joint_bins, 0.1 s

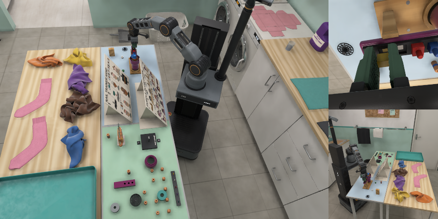R joints 111 54 66 0 60 -47, -153 -546 155, 0 -1 -100, 90 44 -1, 17. Torso joints 558. Base. Camera 1160 18 1347, -55 -11 -83, -29 95 7

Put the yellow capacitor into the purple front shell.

128 128 128 128 128 130 24 128 128 128 128
